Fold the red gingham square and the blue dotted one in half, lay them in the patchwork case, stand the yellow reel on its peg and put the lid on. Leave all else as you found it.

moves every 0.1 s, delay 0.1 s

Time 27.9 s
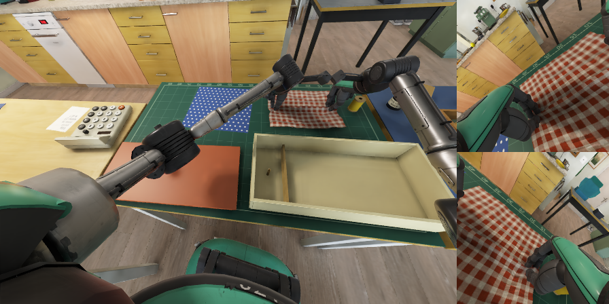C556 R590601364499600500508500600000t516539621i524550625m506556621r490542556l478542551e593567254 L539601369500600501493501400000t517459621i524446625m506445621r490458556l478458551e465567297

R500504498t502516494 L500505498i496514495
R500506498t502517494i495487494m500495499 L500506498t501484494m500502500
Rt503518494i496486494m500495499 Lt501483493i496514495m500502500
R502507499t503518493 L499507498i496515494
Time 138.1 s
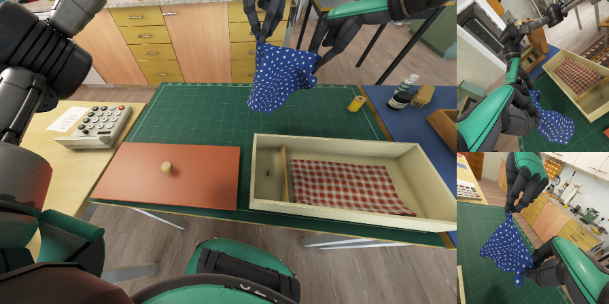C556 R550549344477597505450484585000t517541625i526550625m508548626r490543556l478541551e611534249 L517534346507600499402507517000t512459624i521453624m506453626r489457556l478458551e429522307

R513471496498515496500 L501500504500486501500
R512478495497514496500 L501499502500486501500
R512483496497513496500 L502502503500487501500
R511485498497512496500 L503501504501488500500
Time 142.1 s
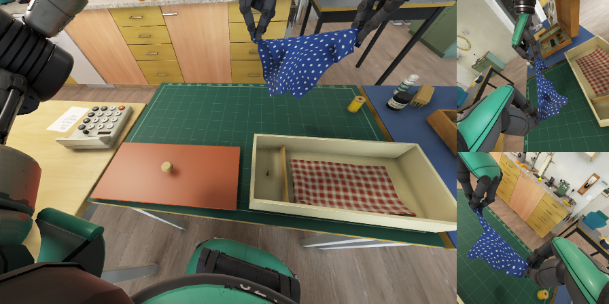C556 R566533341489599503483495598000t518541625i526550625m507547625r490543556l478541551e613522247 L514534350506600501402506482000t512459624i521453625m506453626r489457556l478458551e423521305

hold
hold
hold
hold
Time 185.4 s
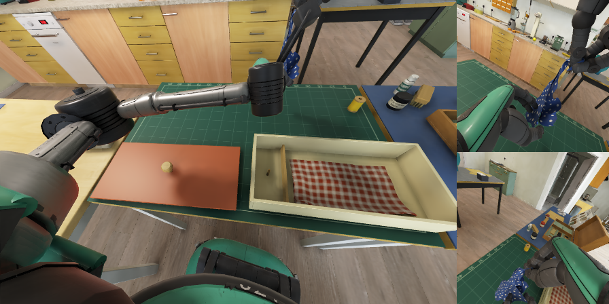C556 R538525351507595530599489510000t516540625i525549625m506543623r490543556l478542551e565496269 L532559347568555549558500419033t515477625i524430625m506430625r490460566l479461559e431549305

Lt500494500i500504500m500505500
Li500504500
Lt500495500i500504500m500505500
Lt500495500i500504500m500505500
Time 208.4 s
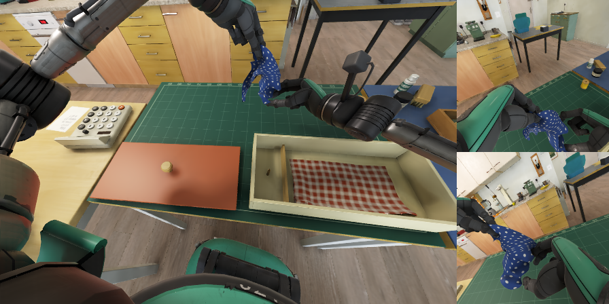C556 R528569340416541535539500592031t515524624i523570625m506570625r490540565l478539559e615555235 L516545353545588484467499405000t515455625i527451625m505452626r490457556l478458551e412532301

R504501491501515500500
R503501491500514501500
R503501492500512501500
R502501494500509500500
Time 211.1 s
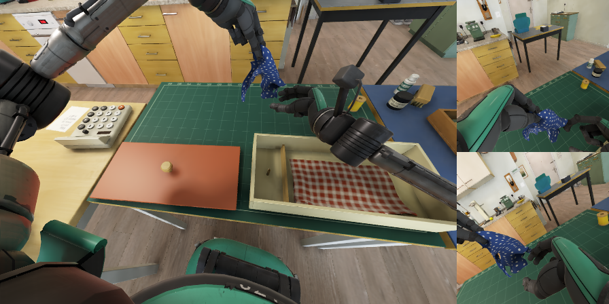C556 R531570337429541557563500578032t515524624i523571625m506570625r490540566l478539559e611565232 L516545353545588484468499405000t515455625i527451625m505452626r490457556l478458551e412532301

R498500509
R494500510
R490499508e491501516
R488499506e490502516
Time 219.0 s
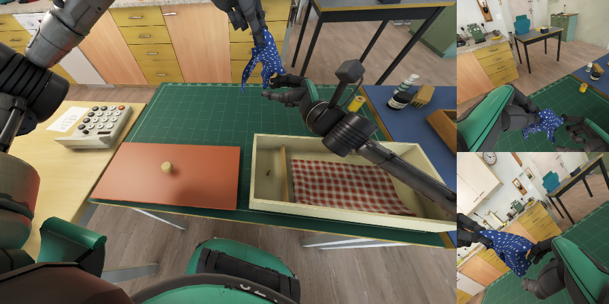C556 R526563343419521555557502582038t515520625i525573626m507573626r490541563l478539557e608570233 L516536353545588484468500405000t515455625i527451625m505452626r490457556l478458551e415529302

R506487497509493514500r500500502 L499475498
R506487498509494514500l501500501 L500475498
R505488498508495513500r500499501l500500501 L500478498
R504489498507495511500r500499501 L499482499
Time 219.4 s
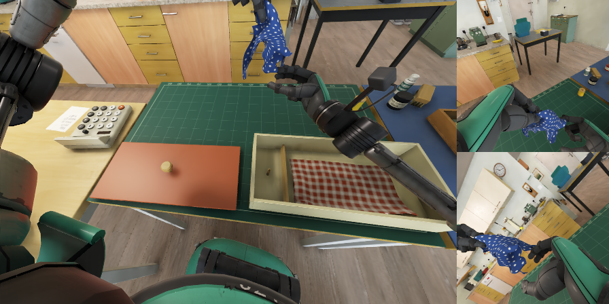C556 R529556342412497548548501588042t515518625i524575626m506575625r490541565l479539559e606575228 L516525353545588484467500405000t515455625i527451625m505452626r490457556l478458551e417524303

R503493498505496507500 L500487499
R502496498503498505500 L500491499
R501498498
hold
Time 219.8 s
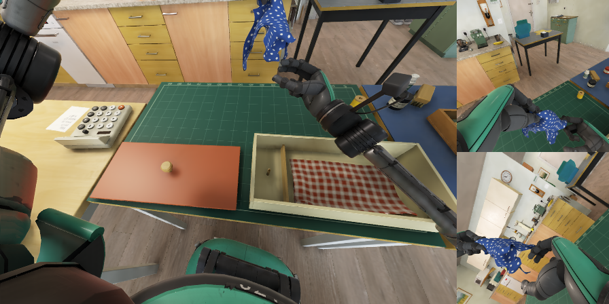C556 R530552341411483542542500591042t515518625i524575626m506575625r490540566l478539560e603579226 L516519353545588484467500405000t515455625i527451625m505452626r490457556l478458551e419521304

hold
hold
hold
hold
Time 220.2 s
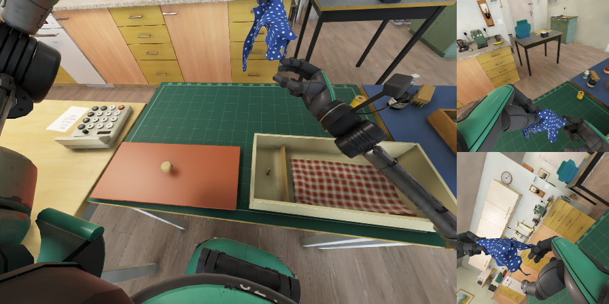C556 R530552341411482542543500590042t515518625i524575626m506575625r490540566l478539560e603579226 L516519353545588484467500405000t515455625i527451625m505452626r490457556l478458551e419521304

hold
hold
R500500499
hold
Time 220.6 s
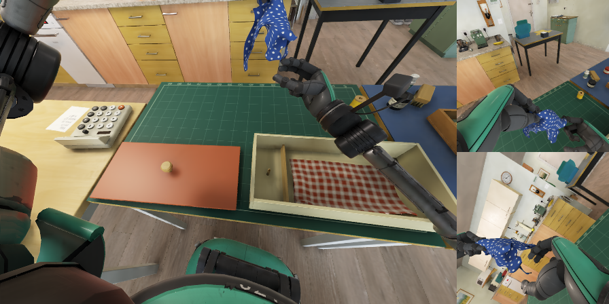C556 R530552341411482542543500590042t515518625i524575626m506575625r490540566l478539560e603579226 L516519353545588484467500405000t515455625i527451625m505452626r490457556l478458551e419521304

hold
hold
hold
R495500499
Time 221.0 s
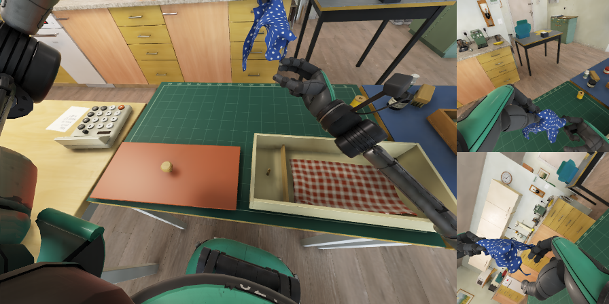C556 R530552341411482542543500590042t515518625i524575626m506575625r490540566l478539560e603579226 L516519353545588484467500405000t515455625i527451625m505452626r490457556l478458551e419521304

R490499500
R487495500
R488490500
R492486500
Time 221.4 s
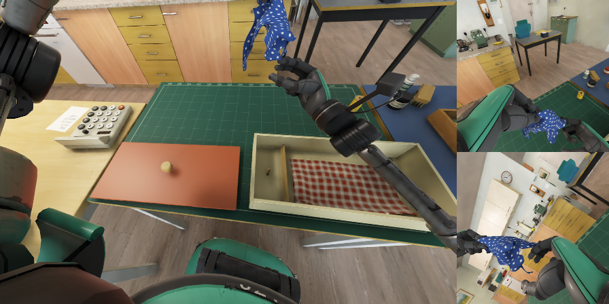C556 R527551341411482542543500590042t515518625i524575626m506575625r490540566l478539560e601580227 L516519353545588484468500405000t515455625i527451625m505452626r490457556l478458551e419521304

R495484500t500503500i500496500m500497500e503489513
R497487499t500506500i500494500m500495500e505489511
R499490498i500494500m500495500
R500495500t500505500i500494500m500495500
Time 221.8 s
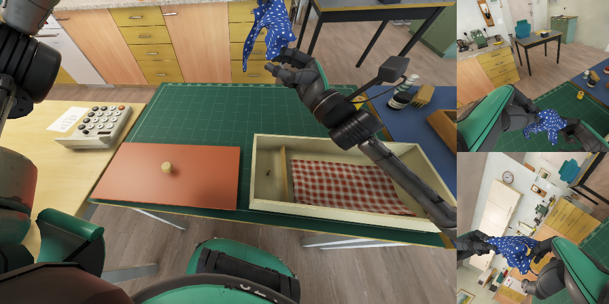C556 R525545342411482542543500590036t515521625i524571626m506573625r490540566l478539560e602578231 L516519353545588484467500405000t515455625i527451625m505452626r490457556l478458551e419521304

R500497502t500505500i500494500m500495500
R500500502t500505500i500494500m500495500
R500501502t500505500i500494500m500495500
R501501502t500505500i500494500m500495500
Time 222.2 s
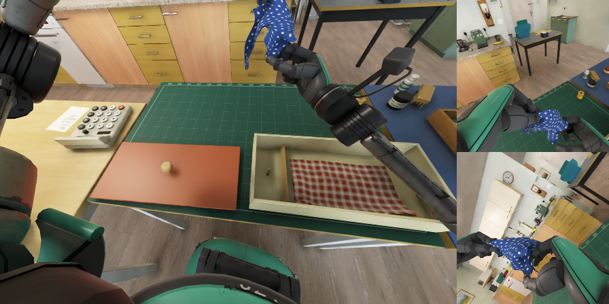C556 R525543343411483542543500590023t515527625i524564626m506566625r490540566l478539560e603576232 L516519353545588484468500405000t515455625i527451625m505452626r490457556l478458551e419521304

R501500502t500505500i500494500m500495500
Rt500505500i499493500m500495500
Rt500505500i499493500m500495500
Rt500506500i500493499m500495500
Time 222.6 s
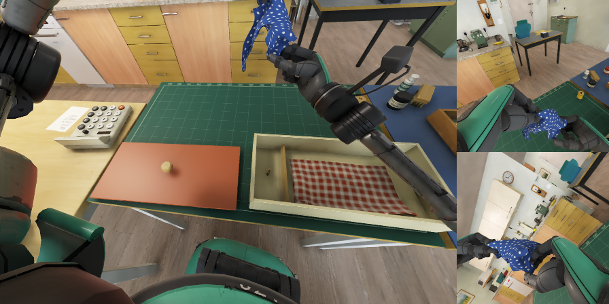C556 R525543344411483542543500590010t515533625i524556626m506560626r490540566l478539560e603576233 L516519353545588484468500405000t515455625i527451625m505452626r490457556l478458551e419521304

Rt500506500i500493499m500495500
Rt500506500m500494500
Rt499507500m500494500
Ri499497499m500494499
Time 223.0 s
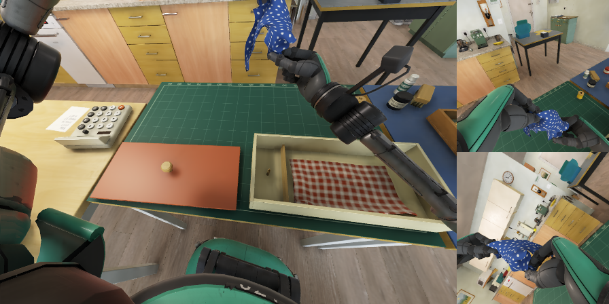C556 R525543344411483542543500590000t515538626i524550626m506554626r490540566l478539560e603576233 L516519353545588484467500405000t515455625i527451625m505452626r490457556l478458551e419521304

Rt501508497i499496499m500496498
Rt502517494i498493497m499491495r500500498l501500498
Rt503526491i496490496m499487494r500500497
Rt503529490i496489495m499487493r500500497l501500497
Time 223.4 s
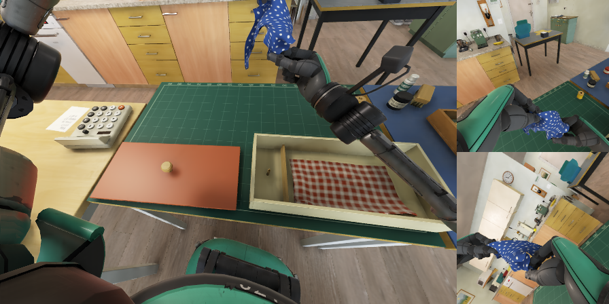C556 R525543344411483542543500590000t514538626i525548625m506552626r490540565l479539559e603576233 L516519353545588484467500405000t515455625i527451625m505452626r490457556l478458551e419521304

Rr500500497
Rr500500497l500500498
Ri494491496m496485493r500500497l500500498
Rr500500497l500501498
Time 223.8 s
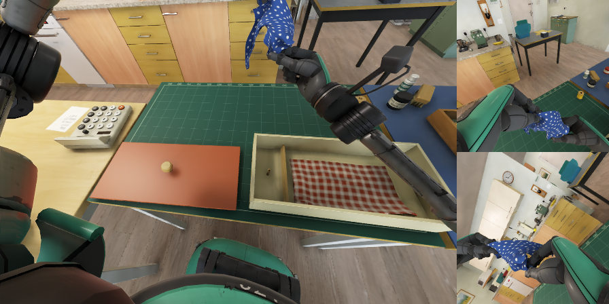C556 R525543344411483542543500590000t515540626i526547625m509553627r490540561l479539556e603576233 L516519353545588484467500405000t515455625i527451625m505452626r490457556l478458551e419521304

Ri494490496r500501497l500501498
Rl500501498
Ri496489495m496485492r500501498l500501498
Rl500501498
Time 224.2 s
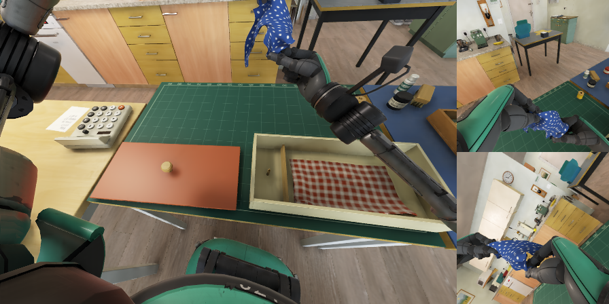C556 R525543344411483542543500590000t514539626i524548625m509552628r490541558l479541553e603576233 L516519353545588484467500405000t515455625i527451625m505452626r490457556l478458551e419521304

Rr499501499
Rt505527490
Rr500501499
Rr500502499
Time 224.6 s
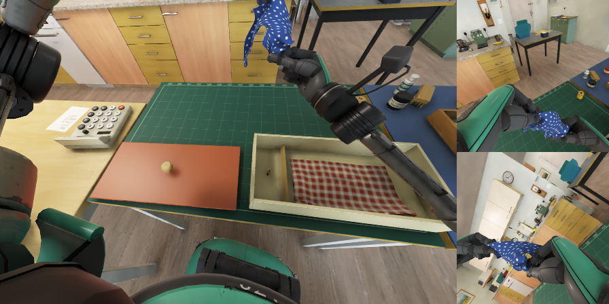C556 R525543344411483542543500590000t513542625i524548625m502550626r490542557l478542551e603576233 L516519353545588484467500405000t515455625i527451625m505452626r490457556l478458551e419521304

hold
hold
hold
hold
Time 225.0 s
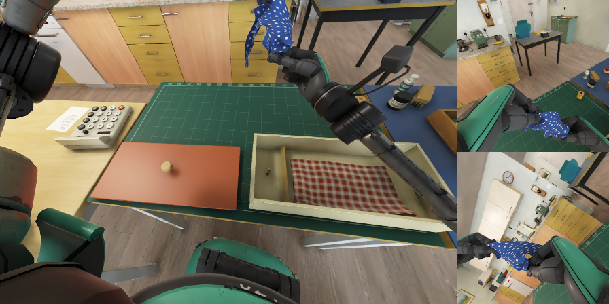C556 R525543344411483542543500590000t513543625i524548625m502550626r490543556l478542551e603576233 L516519353545588484467500405000t515455625i527451625m505452626r490457556l478458551e419521304

hold
hold
hold
hold
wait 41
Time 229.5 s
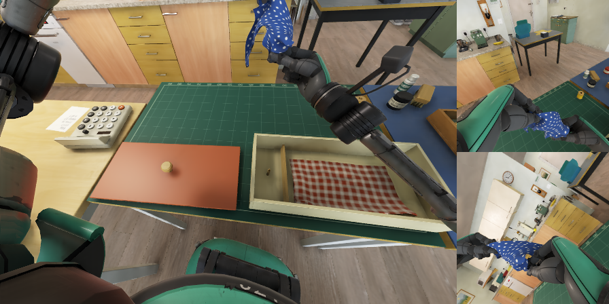C556 R525543344411483542543500590000t513544625i525548625m502550626r490543556l478542551e603576233 L516519353545588484467500405000t515455625i527451625m505452626r490457556l478458551e419521304

hold
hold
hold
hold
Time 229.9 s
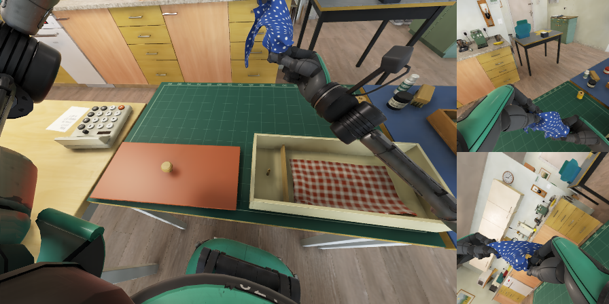C556 R525543344411483542543500590000t513544625i525548625m502550626r490543556l478542551e603576233 L516519353545588484467500405000t515455625i527451625m505452626r490457556l478458551e419521304

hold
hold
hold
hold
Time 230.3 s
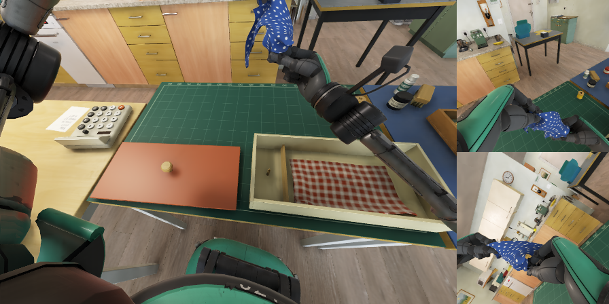C556 R525543344411483542543500590000t513544625i525548625m502550626r490543556l478542551e603576233 L516519353545588484467500405000t515455625i527451625m505452626r490457556l478458551e419521304

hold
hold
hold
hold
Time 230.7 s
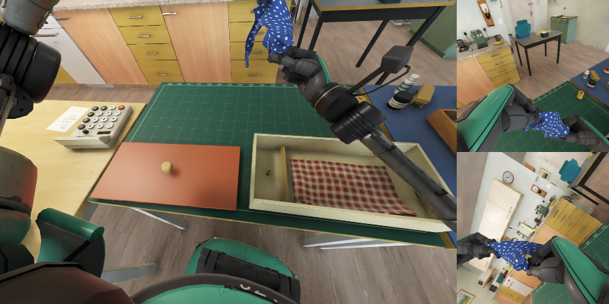C556 R525543344411483542543500590000t513544625i525548625m502550626r490543556l478542551e603576233 L516519353545588484467500405000t515455625i527451625m505452626r490457556l478458551e419521304

Re491508501
Re485515500
Re483516500
Re484514500
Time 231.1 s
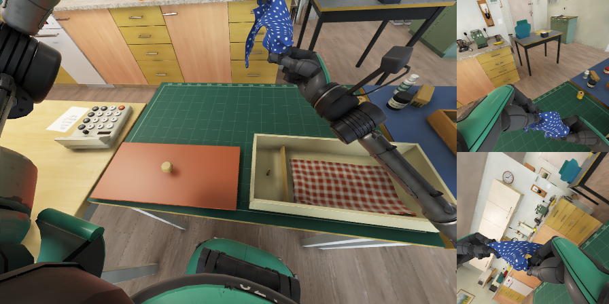C556 R525543344411483542542500591000t513544625i525548625m502550626r490543556l478542551e600579232 L516519353545588484467500405000t515455625i527451625m505452626r490457556l478458551e419521304

R500500499e483514500
Re481515501
Re479515501
R500500499e478514501
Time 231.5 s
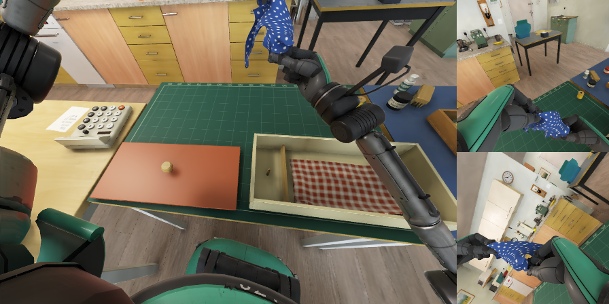C556 R525543344411483542542501591000t513544625i525548625m502550626r490543556l478542551e593586231 L516519353545588484468500405000t515455625i527451625m505452626r490457556l478458551e419521304

R501500499500500498500e488506502
R503500499499499497500 L499501498
R506499499498498494500 L499504499
R510499499497497490500 L498506499
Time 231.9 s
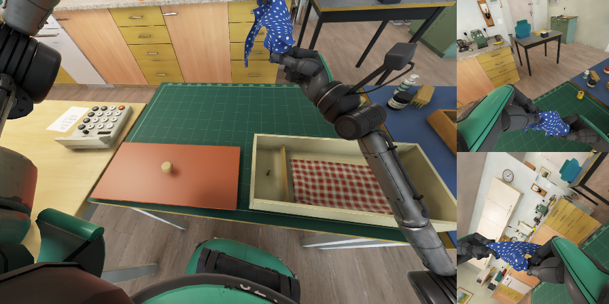C556 R526544344410486541541500591000t513545625i525549625m502550626r490543556l478542551e588590230 L516519353545588484467500405000t515455625i527451625m505452626r490457556l478458551e419521304

R512498499496495487500 L498507499
R514497500495495486500 L498507498
R516498500495495485500 L498508498
R516498500495494484500 L498508499
